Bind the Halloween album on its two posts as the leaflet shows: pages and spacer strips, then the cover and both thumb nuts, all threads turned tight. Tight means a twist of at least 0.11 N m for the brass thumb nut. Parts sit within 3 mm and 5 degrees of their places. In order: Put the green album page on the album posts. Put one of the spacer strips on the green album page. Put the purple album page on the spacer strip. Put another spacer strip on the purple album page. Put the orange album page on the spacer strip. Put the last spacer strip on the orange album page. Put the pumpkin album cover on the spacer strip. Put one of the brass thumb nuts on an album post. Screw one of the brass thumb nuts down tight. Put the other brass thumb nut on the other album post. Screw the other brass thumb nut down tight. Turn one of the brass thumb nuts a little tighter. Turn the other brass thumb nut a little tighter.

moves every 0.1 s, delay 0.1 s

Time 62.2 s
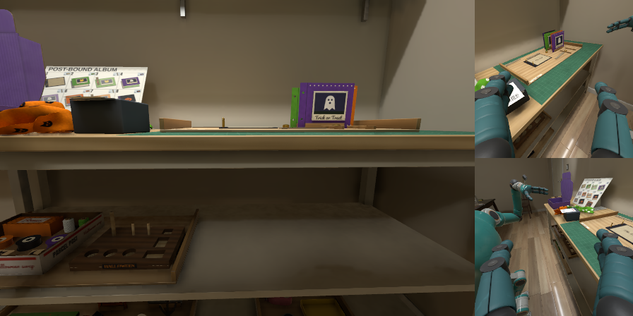C510 R561451305405520522523501597126t500425646i512574647m488574647e634507263 L436452311571525566565512425126t500575645i512426647m488426647e372505250 E492510

hold
R500499500 L500498500
R500495499e497497504 L500494499e499493497
R500489499e496493506 L500489499e498488494
R500485499e496489505 L500485499e499483494
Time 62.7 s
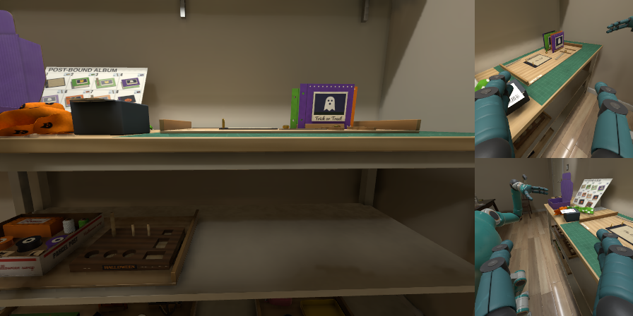C510 R561449305405520522523501597126t500425646i512574647m488574647e633506265 L436450310571525566565512425126t500575645i512426647m488426647e372503249 E492510

R500481500e496484505 L500481500e499480494
R500477500501500500500e497480505 L500477500501500500500e499475495
R500473500e498476506 L500474500e497472496
R500474500e499477506 L500475500e498473497
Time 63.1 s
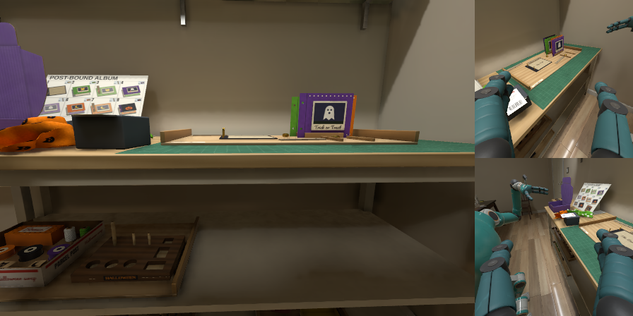C510 R555446308405520522523501597126t500425646i512574647m488574647e625505269 L430447313571525565565512425126t500575645i512426647m488426647e364499251 E492510

R500480500e498481503 L500479500e499478497
R500482500e498483501 L500481500e500480497
R500480500e498481502 L500480500e500479497
R500478500e498480502 L500478499e500477497
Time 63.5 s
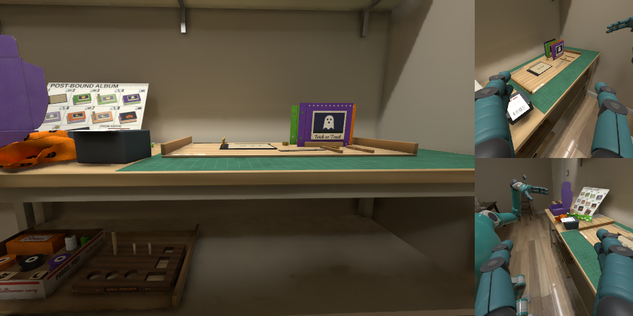C510 R558445303405520522523501597126t500425646i512574647m488574647e627504266 L433445308571524566565512425126t500575645i512426647m488426647e367497244 E492510

R500478500e498479502 L500478499e500477497
R500479499e498480501 L500479500e500478497
R500479499e498480501 L500479500e500478497
R500480500e498481500 L500479500e501479497
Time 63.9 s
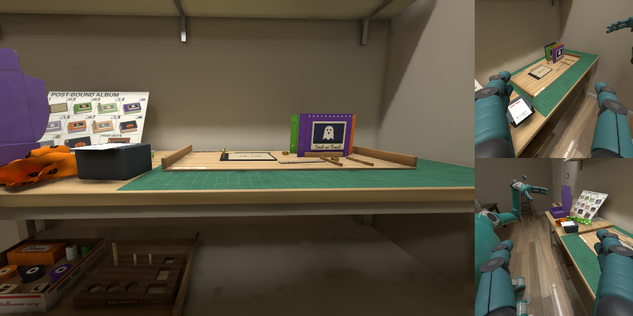C510 R557443304404520521522501598126t500425646i512574647m488574647e626503269 L432444309571525566566512425126t500575645i512426647m488426647e367495244 E492510

R500479500501500500500e498480500 L500479499501500500500e501478496
R500480499e498481499 L500480499e501480496
R500480499e497480500 L500479499e501478496
R500479500e497480499 L500479500e501477495
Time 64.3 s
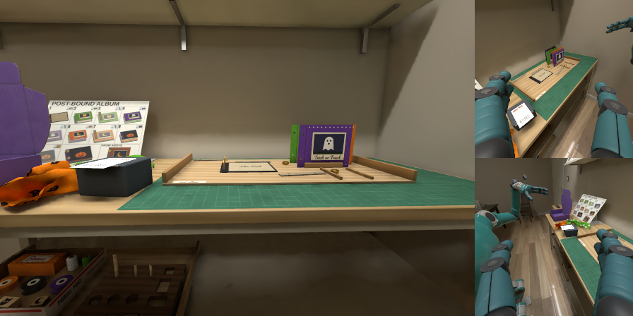C509 R555441304405520523523500597126t500425646i512574647m488574647e622500269 L430441310572524566564513425126t500575645i512426647m488426647e365492245 E492510

R500478500e497479499 L500478500e501477495
R500479499e497479498 L500479499e502477495
R500480499e496480497 L500481499e502478493
R500480500e496480496 L500481500e503478492
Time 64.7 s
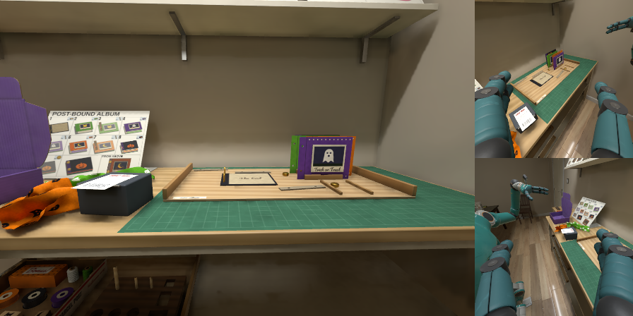C510 R557446299404520522522500597126t500425646i512574647m488574647e624506263 L433446304571524566565513425126t500575645i512426647m488426647e368497235 E492510

R500480500e496479495 L500479500e503476491
R500482500e495481493 L500482501e503477490
R500487502e494484491 L500488502e504481488
R500493503499500500500e495489491 L500494502499500500500e504486489
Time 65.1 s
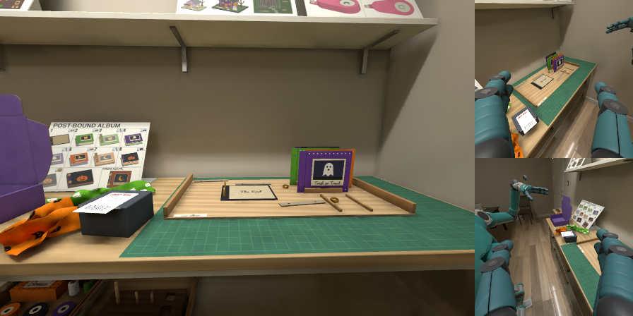C510 R558450297405520522523500597126t500425646i512574647m488574647e622509258 L433450303571524566565513425126t500575645i512426647m488426647e370499230 E492510

R499499503e497495495 L500500503498500500500e501492493
R499503503498500500500 L499503503e499498497
L499501501
hold
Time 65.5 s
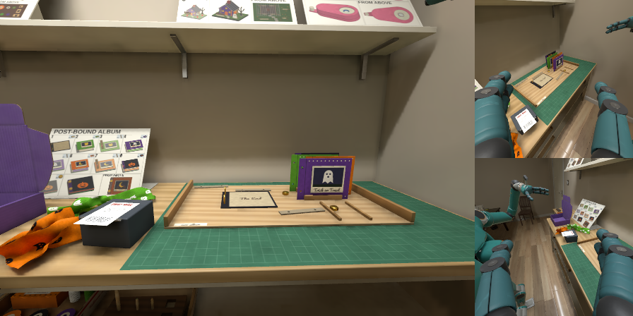C510 R555457297404520521522502598126t500425646i512574647m488574647e619515256 L430458302571525566565511425126t500575645i512426647m488426647e369504225 E492510

hold
hold
B502500500
B509499498
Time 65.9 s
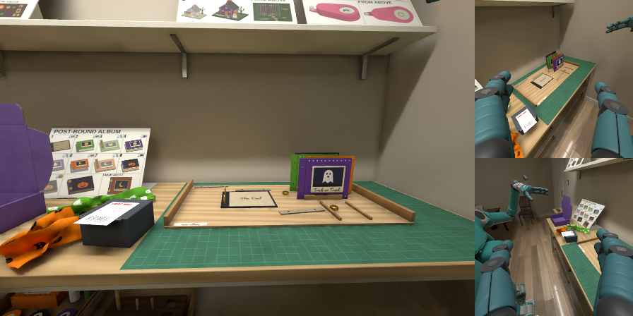C510 R555457297404520521522502598126t500425646i512574647m488574647e619515256 L430457301571525566565512425126t500575645i512426647m488426647e368504225 E492510

B519498497
B528497495
L500500504 B537496493
B545495492
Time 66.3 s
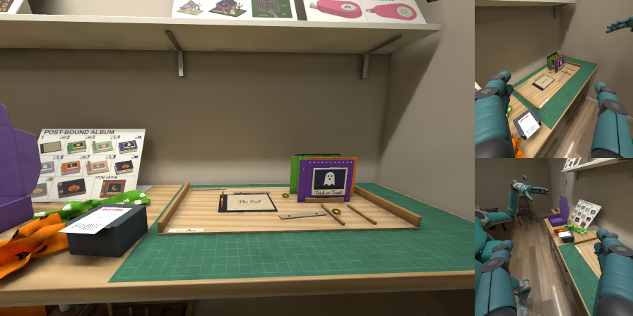C509 R560454301405520522523502597126t500425646i512574647m488574647e623512259 L435455307572525565565512425126t500575645i512426647m488426647e372501231 E492510

B553494491
B558493490
B561492489
B564492488
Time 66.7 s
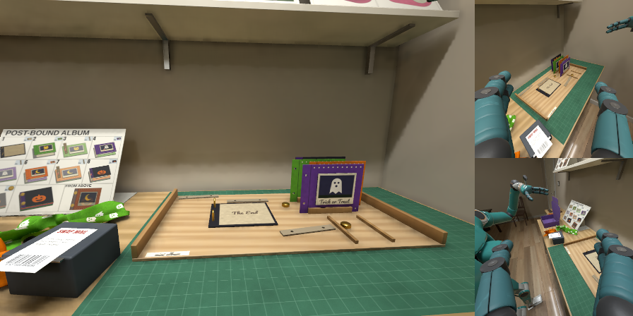C510 R558457302405520523524502597126t500425646i512574647m488574647e621515260 L433457309572525565564512424126t500575645i512426647m488426647e370504234 E492510

R501499499 B567492488
B567492488
B566492488
B562493489
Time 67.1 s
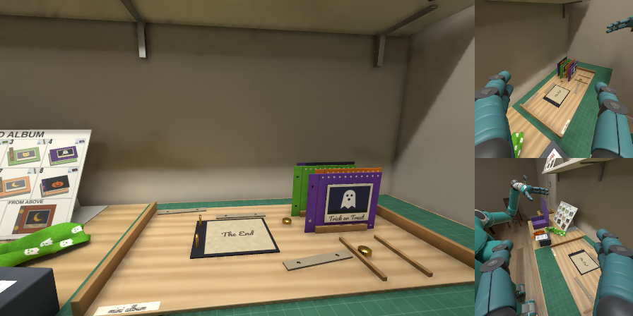C510 R560456307405520523524502597126t500425646i512574647m488574647e623514264 L435457313572525565564512424126t500575645i512426647m488426647e372503237 E492510

R501499497501500500500 B559493490
R500499499 B554494490
B547495491
B540496493
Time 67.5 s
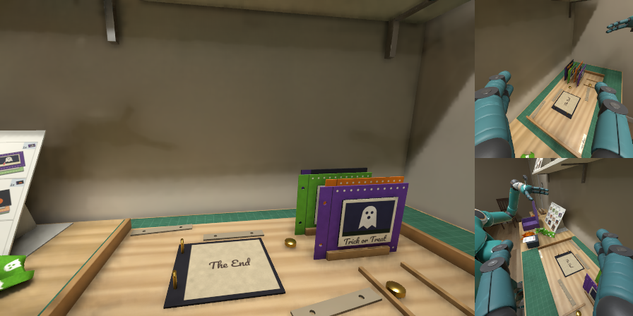C510 R559454304405520522523502597126t500425646i512574647m488574647e622512262 L434455310572525565564512424126t500575645i512426647m488426647e371501234 E492510

R500499497 B531496495
B522497496
B512499497
hold
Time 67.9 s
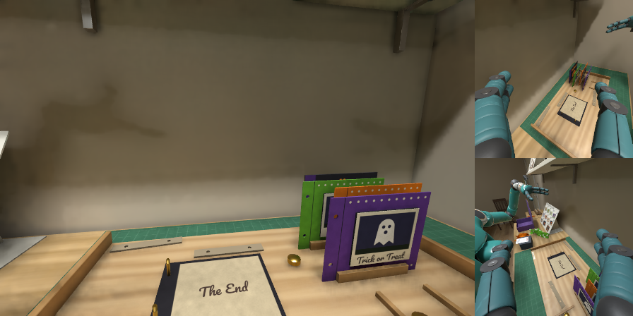C510 R560453301405520522523502597126t500425646i512574647m488574647e623511259 L435454307571525565565512425126t500575645i512426647m488426647e372500230 E492510

hold
hold
hold
hold
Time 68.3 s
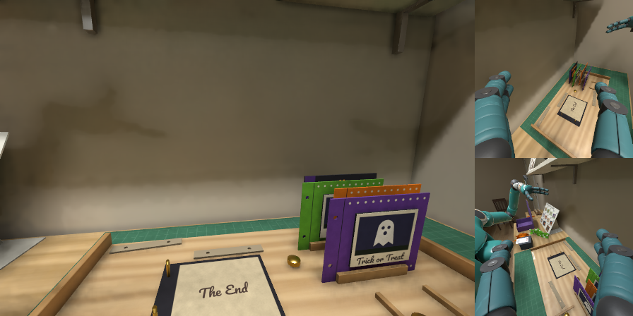C510 R560453300405520522523501597126t500425646i512574647m488574647e623511259 L435453305571525565565512425126t500575645i512426647m488426647e373500230 E492510

hold
hold
E500501
E493514
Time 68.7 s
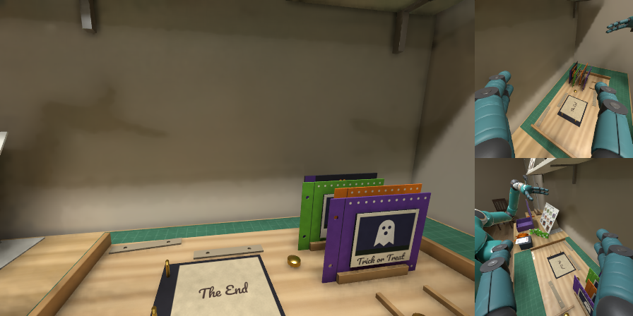C510 R560453300405520522523501597126t500425646i512574647m488574647e623511259 L435453305571525565565512425126t500575645i512426647m488426647e372500229 E492510

E480539
E467564
R500500500 L500500500 E461575
E467564
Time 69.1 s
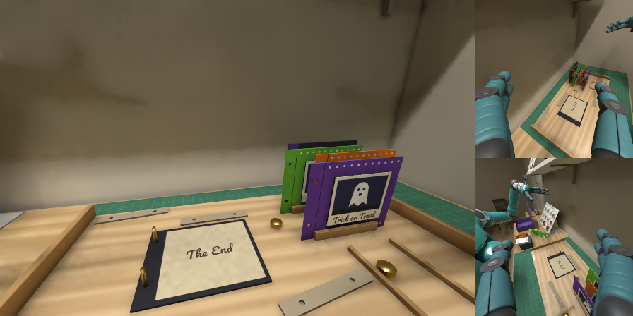C518 R553457302403520516517501599126t500425646i512574647m488574647e619515264 L428457300567525569569512429126t500575645i512426647m488426647e370504220 E485522

hold
hold
hold
hold
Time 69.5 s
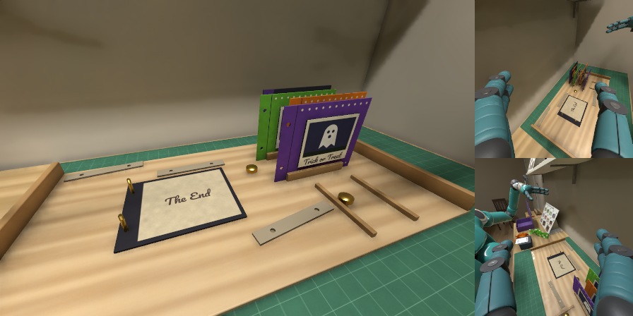C530 R543447308402520504505501600126t500425646i512574647m488574647e613505278 L419448290558525577577512438126t500575645i512426647m488426647e372494204 E481530

hold
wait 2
R500504504496501498500t500507500i500493500m500493500 L509508503503502507500
R499508508492502496500t500512500i500488500m500488500 L519517506506505515500
R499512513488503495500t500511500i500489500m500489500 L528525508508507522500
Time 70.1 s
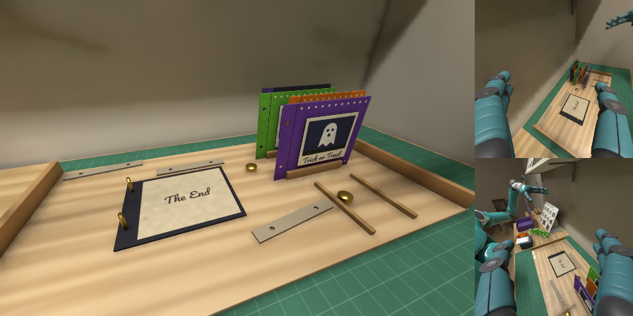C530 R542449309403523504506507600118t500432646i512567647m488567647e614504279 L423451291558528577573523436126t500575645i512426647m488426647e372495205 E481530

R499514515486504494500t500509499i500490499m500490499 L533530510510509526500
R498515515485504493500t500507500i500489500m500489500 L535532510510510527500
R498516516485504492500t500506500i500489500m500489500 L536532510510511528500
R498515516486505492500t500506500i500488500m500488500 L536531510510512528500
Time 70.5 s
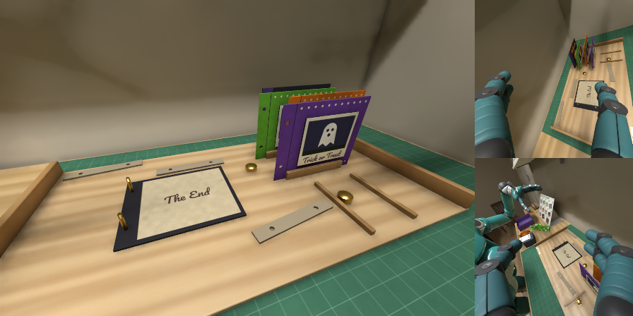C530 R542455316406534503513528595094t500442646i512553647m488553647e616500279 L438465296555540573547558433126t500575645i512426647m488426647e373494211 E481530

R498515516486506493500t500507500i500489500m500489500 L536532511509513527500
R498515515485507493500t500507500i500489500m500489500 L535532511509514526500
R499515515485507492500t500508500i500488500m500488500 L535532510509515526500
R499516515485508492500t500509500i500488500m500488500 L536532510509516526500
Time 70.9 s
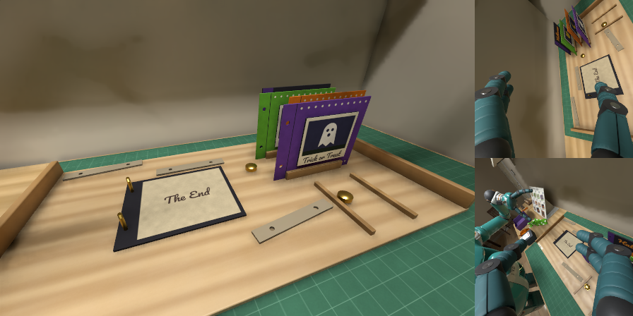C530 R541462323411545503526546585072t500450646i512540647m488540647e618494279 L454480300551552569504578438126t500575645i512426647m488426647e377493222 E481530

R499517514485509492500t500509500i500488500m500488500 L535531510508516525500e516500532
R500517513485509492500t500509500i500488500m500488500 L529526509506514521500e516501528
R500517513484510492500t500510500i500489500m500489500 L522520507504511515500
R500517512484511491500t500512500i500494500m500494500 L512511503502506508500
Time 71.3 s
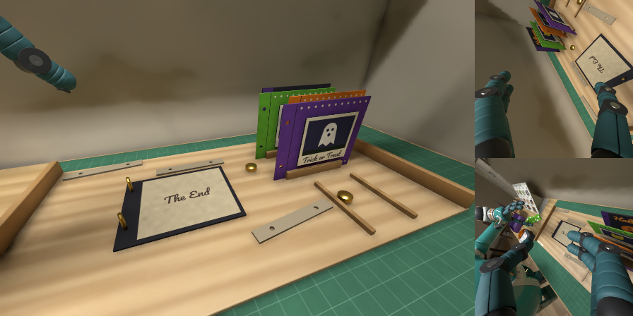C530 R541470329417556503544561567047t500462646i512526647m488526647e619488280 L467492304547561564466579449126t500575645i512426647m488426647e383492234 E481530

R500518511484511490500t500512500i500495500m500495500 L503503500501502502500
R500518511485512490500t500513500
R501519510485514490500t500506498i500493498m500493498
R502519510485515490500t500503500i500499500m500499500
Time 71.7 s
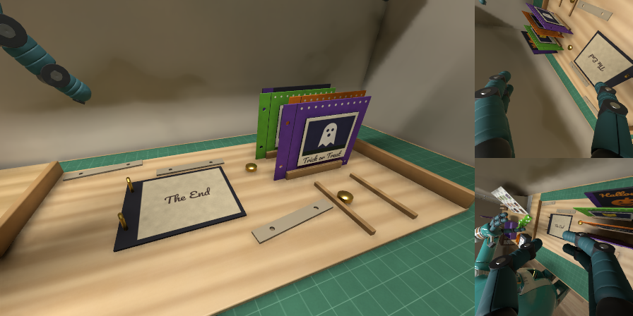C530 R542479334427569503564566540027t500476646i512520647m488520647e620482282 L468493304547561564464579451126t500575645i512426647m488426647e384493234 E481530

R502519510485515490500t500502500i500501500m500501500
R501519511485516489500
R501518511485518489500
R500517512486519488500
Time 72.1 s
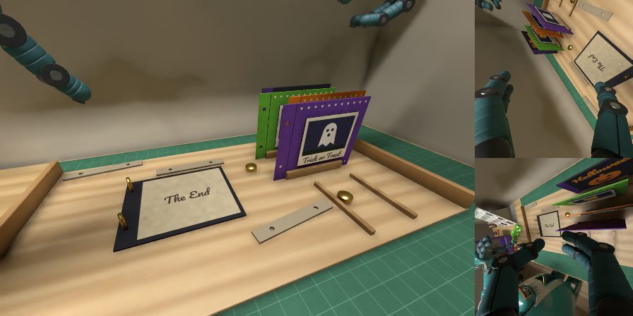C530 R543487339440580502580560507026t500478646i512521647m488521647e617478285 L468493304547561564464579451126t500575645i512426647m488426647e384493234 E481530

R500518513486520488500
R500517513486522487500
R500517514487524486500
R499515515488526486500
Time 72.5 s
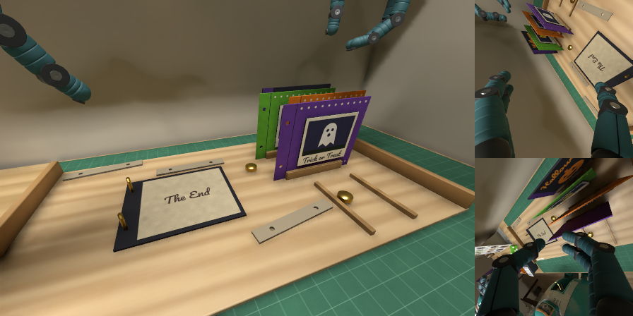C530 R544495345457590502585542468026t500478646i512521647m488521647e611474291 L468493304547561564464579450126t500575645i512426647m488426647e384493234 E481530

R499515516489528485500
R499514517490529484500
R498513518491530484500
R498513518494531484500e475490516
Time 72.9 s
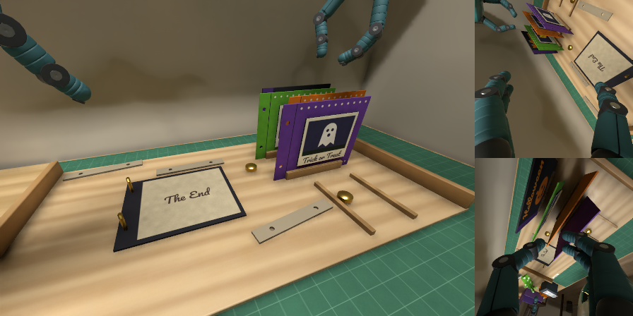C530 R544502353478598500568515428026t500478646i512521647m488521647e601472299 L468493304547561564464579450126t500575645i512426647m488426647e384493234 E481530

R498513518496531484500e475486514
R499510515497526487500e478487511
R499507511499520490500
R500506506500511494500 L501501500
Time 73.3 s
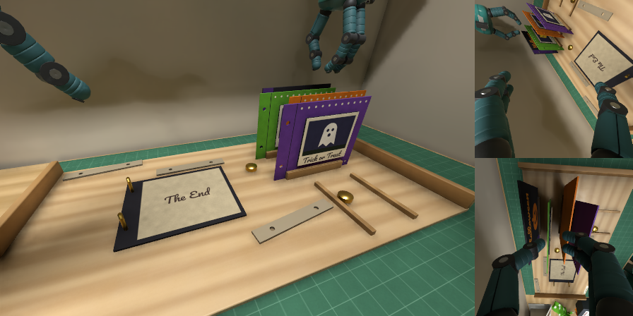C530 R544506359498600500536500407026t500478646i512521647m488521647e591467304 L468492304547561564464579451126t500575645i512426647m488426647e384493234 E481530

hold
hold
R500500500500500500500 L500500500
hold
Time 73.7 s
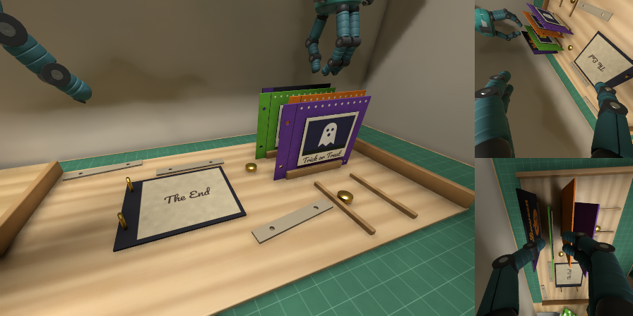C530 R544507360500600500533500406026t500478646i512521647m488521647e590467304 L468492304547561564464579451126t500575645i512426647m488426647e384493234 E481530

hold
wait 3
Lt500502499i500498499m500498499
Lt500509495i500491496m500491496
Lt500518488i500481489m500481489
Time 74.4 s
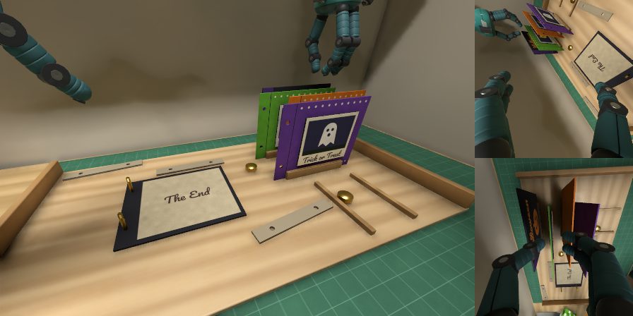C530 R544507360500600500533500406026t500478646i512521647m488521647e590467304 L468492304547561564464579451126t500578644i512423645m488423645e384493234 E481530

Lt500523483i500476485m500476485
Lt500519485i500480486m500480486
hold
Lt500504496
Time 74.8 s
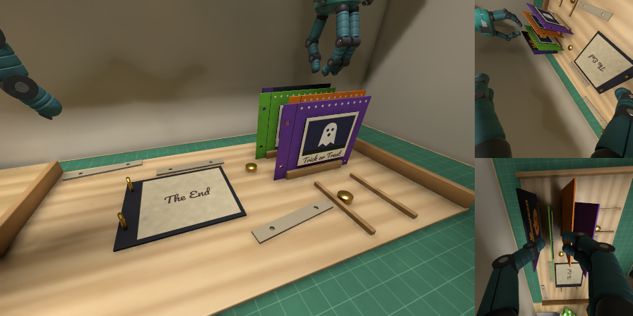C530 R544507360500600500533500406026t500478646i512521647m488521647e590467304 L468492304547561564464579451126t500601627i512399630m488399630e384493234 E481530

hold
hold
R499510504
R499521508500501500500
R499524507
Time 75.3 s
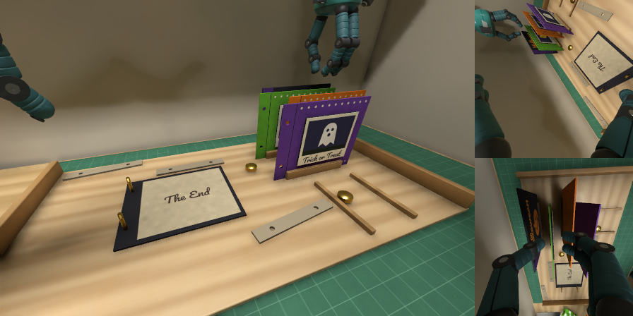C530 R544510361500600500533500405026t500478646i512521647m488521647e589469305 L468492304547561564464579451126t500602626i512398629m488398629e384493234 E481530

R500522504
R500520501
R500518500
R500511500
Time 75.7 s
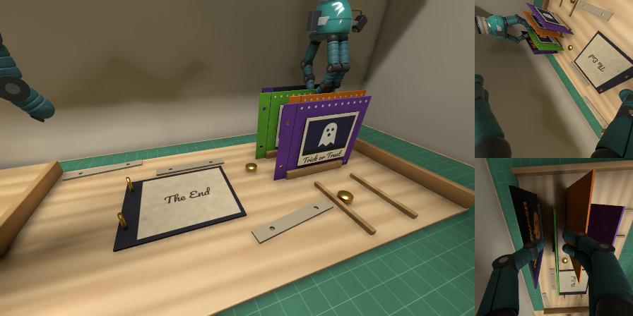C530 R544519363500600500532500405026t500478646i512521647m488521647e589473305 L468492304547561564464579451126t500602626i512398629m488398629e384493234 E481530

hold
hold
hold
Rt500504500i500496500m500496500
R500500500t500505500i500495500m500495500
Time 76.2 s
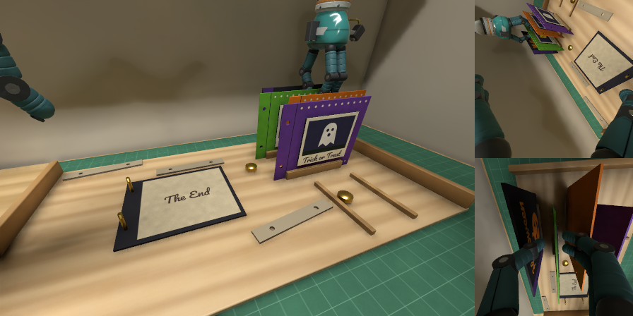C530 R544521363500600500532500405026t500478646i512521647m488521647e589473304 L468492304547561564464579451126t500602626i512398629m488398629e384493234 E481530

Rt500505500i500495500m500495500
Rt500505500i500495500m500495500
Rt500505500i500495500m500495500
Rt500505500i500495500m500495500
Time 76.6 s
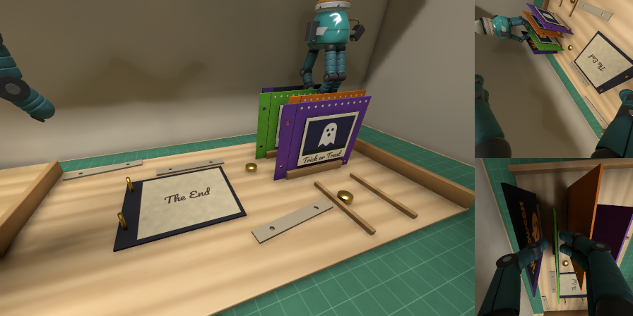C530 R544521363500600500532500405014t500484646i512515647m488515647e589473304 L468492304547561564464579451126t500602626i512398629m488398629e384493234 E481530

Rt500505500i500495500m500495500
Rt500505500i500495500m500495500
Rt500505500i500495500m500495500
Rt500505500i500495500m500495500
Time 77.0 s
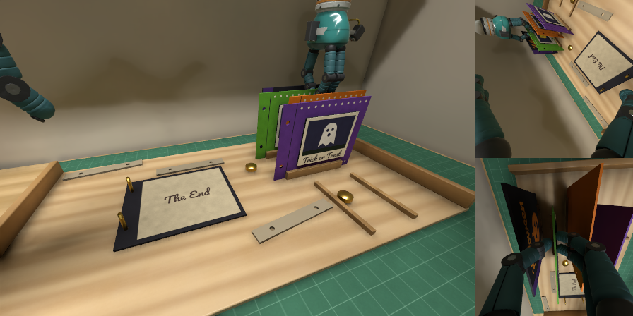C530 R544521363500600500532500405002t500490646i512509647m488509647e589473304 L468492304547561564464579451126t500602626i512398629m488398629e384493234 E481530

R500499500t500505498i500496498m500496498
R500495500t500514492i500489494m500489494
R499489500t500523485i500482490m500482490
R492481499498503501500t500525484i500481489m500481489
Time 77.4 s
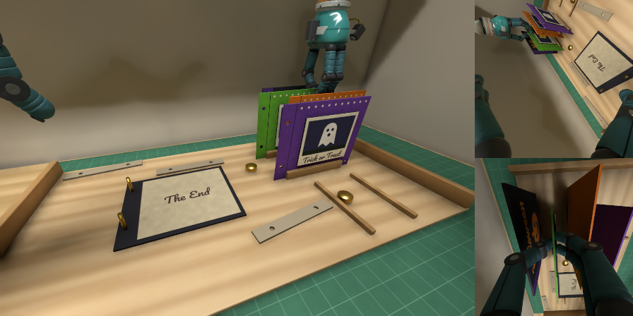C530 R544520363500600500532500405000t500493645i512507646m488507646e589472305 L468492305547561564464579450126t500602626i512398629m488398629e384493234 E481530

R482478497496506503500i500481490m500480490
R467481495492511505500
R455487493489515506500
R449489492487517506500e460491509
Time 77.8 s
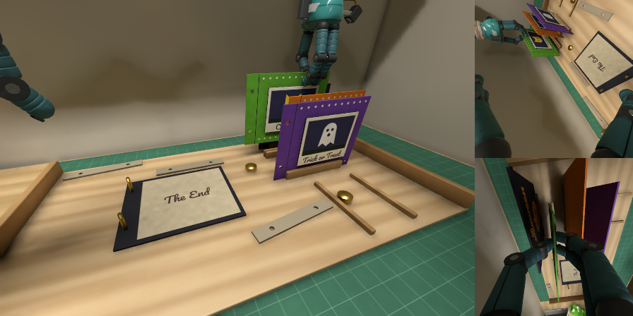C530 R533511361494599491520493402000t500494644i512507646m488507646e578470308 L468492304547561564464579451126t500602626i512398629m488398629e384493234 E481530

R449489491487517505500
R450490489487517504500
R453495484486516504500
R462504474487514504500
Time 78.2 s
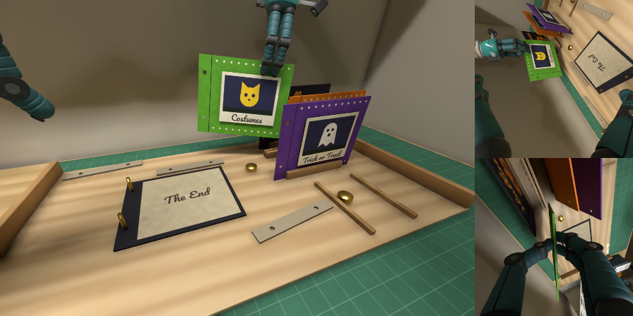C530 R510507356482595475496474404000t500494644i512507646m488507646e561467310 L468492304547561564464579451126t500602626i512398629m488398629e384493234 E481530

R471513463488512503500
R482513456489511502500
R488505453488512502500
R492488456486512501500
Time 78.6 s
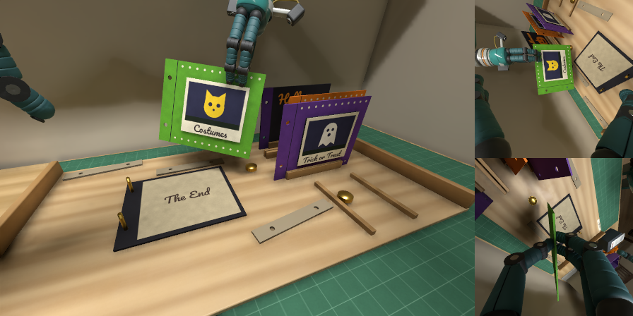C530 R498511339473589463480457412000t500494644i512507646m488507646e567477309 L468492304547561564464579451126t500602626i512398629m488398629e384493234 E481530

R494472461484513501500
R494462464483513501500
R496462467483512500500
R497467472486510499500
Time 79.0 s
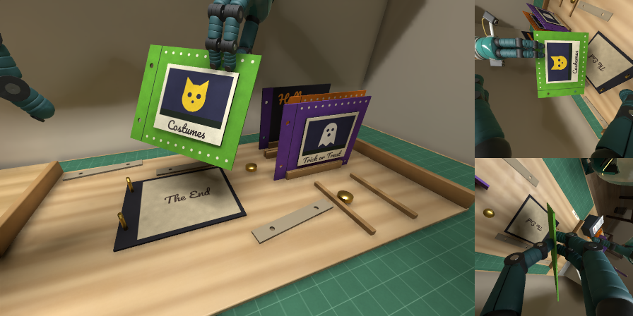C530 R494499322463578450465438430000t500494644i512507646m488507646e573477308 L468492304547561564464579451126t500602626i512398629m488398629e384493234 E481530

R497474479489508499500
R498485488493504500500
hold
hold
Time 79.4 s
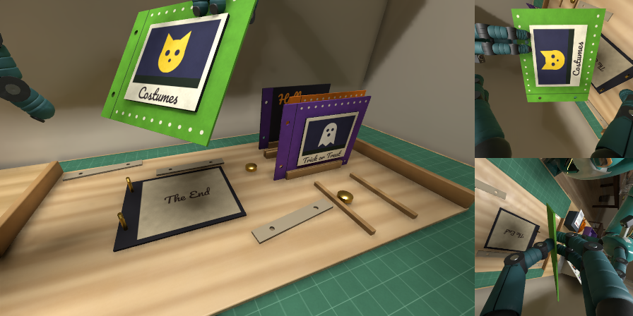C530 R493489314458571443458430443000t500494644i512507646m488507646e575476308 L468492304547561564464579451126t500602626i512398629m488398629e384493234 E481530

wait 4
Rt500523486m500479489
hold
hold
L507512507500498498500t500495504i500506503m500506503
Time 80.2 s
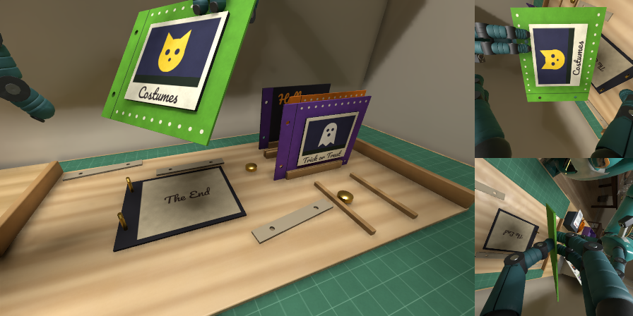C530 R493490314458571443458429443000t500494644i512507646m488507646e575476308 L468492304547561564464579451126t500602626i512398629m488398629e384493234 E481530

L514523514499496497500
L515525516499496497500t500495504i500505503m500505503
L512519515500498498500t500498502
L509514513t500494504i500504503m500504503
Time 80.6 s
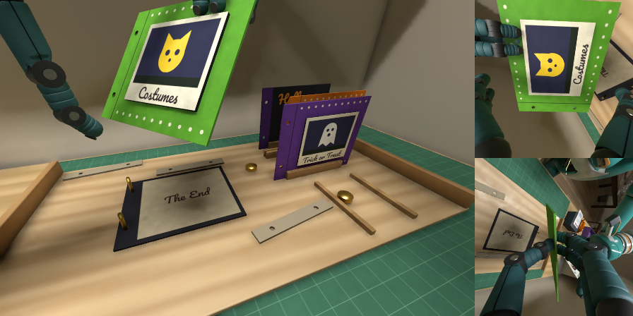C530 R493490314458571443458429443000t500494644i512507646m488507646e575476308 L473501310546560565469580448126t500597630i512404633m488404633e389500237 E481530

L508510510t500499500i500501501m500501501
L505506506t500496503i500504503m500504503
Lt500501500i500500499m500500499
Lt500497502i500503501m500503501
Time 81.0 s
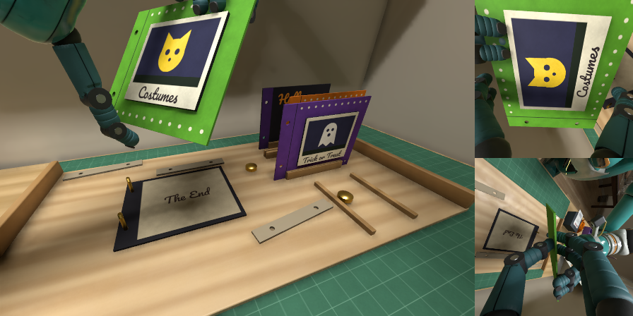C530 R493490314458571443458429443000t500494644i512507646m488507646e575476308 L476505314546560565470580448126t500593632i512407635m488407635e392501239 E481530

Lt500493505i500506503m500506503
Lt500498502i500503502m500503502
Lt500499502i500504504m500504504
Lt500498502i500503503m500503503
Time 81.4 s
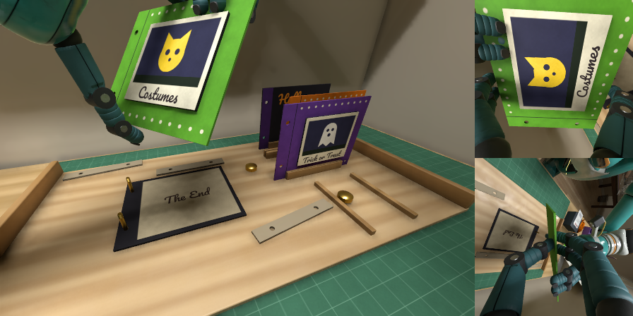C530 R493490314458571443458429443000t500494644i512507646m488507646e575476308 L476505314546560565470580448126t500590635i512411637m488411637e392501239 E481530

Lt500496503i500505503m500505503
Lt500495503i500507504m500507504
Lt500501500i500502501m500503502
Lt500493504i500506503m500506503
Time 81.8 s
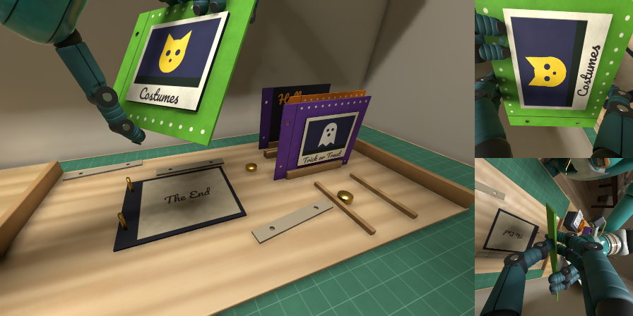C530 R493490314458571443458429443000t500493644i512507646m488507646e575476308 L476505314546560565470580448126t500588637i512415640m488415640e392501239 E481530

Lt500483507i500513505m500512505
Lt500475510i500519507m500518507
Li500518507m500518507
Li500518507
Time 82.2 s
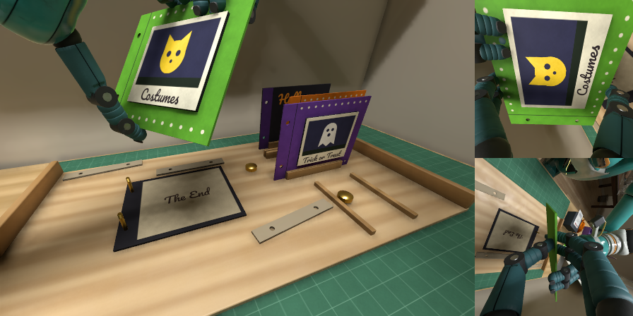C530 R493490314458571443458429443000t500493644i512507646m488506646e575476308 L476505314546560565470580448126t500585639i512417640m488417641e391501239 E481530

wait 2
Rt500512494i500490496m500489495
Rt500501500i500499500m500499500
Rt500499500i500501500m500501500
Rt500498500i500502500m500503500
Rt500497499i500503499m500504499
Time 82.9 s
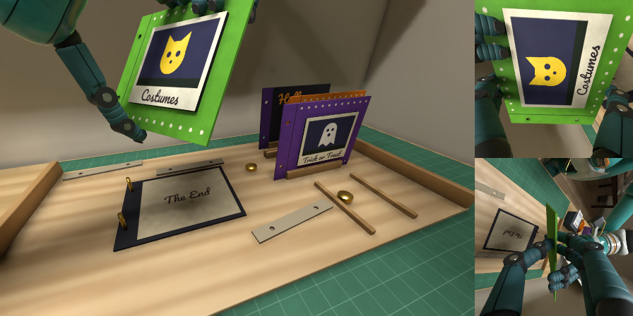C530 R493489314458571443458429443001t500491645i512509647m488508647e575476308 L476505314546560565470580448126t500585639i512417640m488417641e391501239 E481530

Rt500492500i500508500m500508500
Rt500487500i500511500m500511500
Rt500490500
Rt500494500m500506500
